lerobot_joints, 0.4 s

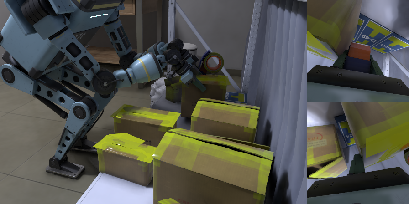R joints 72 -12 -34 80 -8 -66 35, 685 53 490, 68 21 -70, -12 98 19, 0. L joints 58 11 -11 105 3 -72 24, 664 241 489, 71 1 -70, -13 99 -12, 58. Torso joints 112. Base. Camera 763 -1060 899, -25 88 -40, 96 27 0
{"right_j1.pos": 72.4, "right_j2.pos": -11.5, "right_j3.pos": -33.7, "right_j4.pos": 80.0, "right_j5.pos": -8.3, "right_j6.pos": -66.3, "right_j7.pos": 35.3, "right_grip.pos": 0, "left_j1.pos": 58.2, "left_j2.pos": 10.5, "left_j3.pos": -11.2, "left_j4.pos": 105.3, "left_j5.pos": 2.6, "left_j6.pos": -72.5, "left_j7.pos": 24.1, "left_grip.pos": 52, "t1.pos": 111.7, "forward.pos": 0.0, "left.pos": 0.0, "turn_left.pos": 0.0}

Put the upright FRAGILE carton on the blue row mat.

{"right_j1.pos": 72.3, "right_j2.pos": -11.8, "right_j3.pos": -33.8, "right_j4.pos": 80.2, "right_j5.pos": -8.0, "right_j6.pos": -66.3, "right_j7.pos": 35.4, "right_grip.pos": 1, "left_j1.pos": 58.3, "left_j2.pos": 10.2, "left_j3.pos": -11.6, "left_j4.pos": 105.6, "left_j5.pos": 2.3, "left_j6.pos": -72.4, "left_j7.pos": 24.4, "left_grip.pos": 44, "t1.pos": 111.7, "forward.pos": 2.9, "left.pos": 9.8, "turn_left.pos": 0.3}
